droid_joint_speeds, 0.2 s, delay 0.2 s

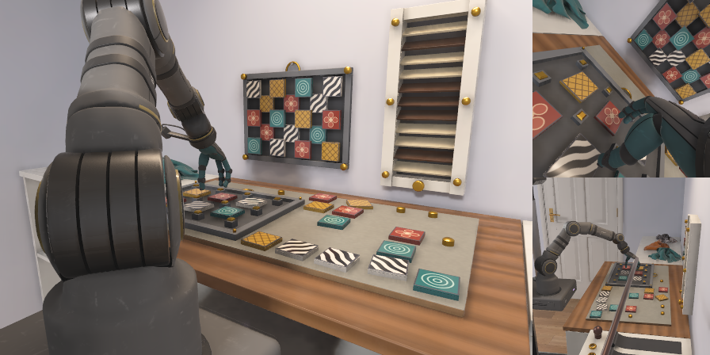R joints -50 37 -17 79 -14 40 47, 525 308 73, -9 0 -100, 100 0 -9, 62, tips 12 1 104, 18 77 105, 3 76 105. Torso joints 478. Base. Camera -114 -268 270, 82 53 -21, 54 -84 -1

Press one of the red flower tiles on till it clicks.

[-0.01, -0.01, 0.00, 0.02, 0.00, 0.00, 0.01, 0.23, 0.000, 0.000, 0.000, 0.000, 0.000, 0.000, 0.000, 0.000, 0.000, 0.000, 0.000, 0.000, 0.00]
